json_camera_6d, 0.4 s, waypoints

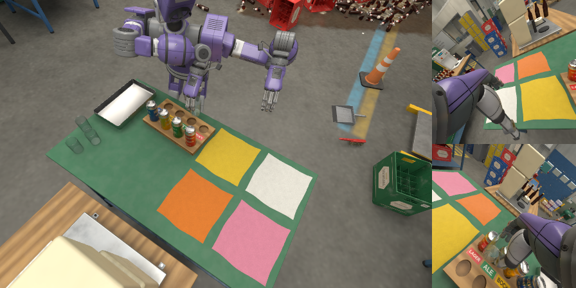R -98 -183 1041, -7 53 85, -38 77 -51, 45, tips 15 15 124, 24 75 125, 6 74 125, -10 43 56. L 206 -193 957, -6 53 85, 18 -83 53, 96, tips 15 12 123, 21 -106 124, 4 -106 125, -13 -107 122. Base. Camera 1035, 6 -53 -85
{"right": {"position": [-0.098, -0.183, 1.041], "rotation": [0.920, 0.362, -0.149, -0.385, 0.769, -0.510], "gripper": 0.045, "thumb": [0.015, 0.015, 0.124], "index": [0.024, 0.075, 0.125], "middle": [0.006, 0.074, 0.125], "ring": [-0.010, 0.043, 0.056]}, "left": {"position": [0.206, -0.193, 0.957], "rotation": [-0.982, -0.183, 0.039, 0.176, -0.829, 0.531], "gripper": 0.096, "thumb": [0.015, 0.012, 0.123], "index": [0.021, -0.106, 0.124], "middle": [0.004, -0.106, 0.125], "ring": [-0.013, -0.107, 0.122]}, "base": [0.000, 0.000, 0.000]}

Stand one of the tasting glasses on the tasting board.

{"right": {"position": [-0.059, -0.167, 1.095], "rotation": [0.922, 0.357, -0.152, -0.382, 0.772, -0.508], "gripper": 0.030, "thumb": [0.016, 0.031, 0.122], "index": [0.023, 0.066, 0.124], "middle": [0.006, 0.068, 0.124], "ring": [-0.010, 0.042, 0.056]}, "left": {"position": [0.206, -0.194, 0.957], "rotation": [-0.982, -0.184, 0.039, 0.177, -0.830, 0.529], "gripper": 0.096, "thumb": [0.015, 0.012, 0.123], "index": [0.021, -0.106, 0.124], "middle": [0.004, -0.106, 0.125], "ring": [-0.013, -0.107, 0.122]}, "base": [0.000, 0.000, 0.000]}
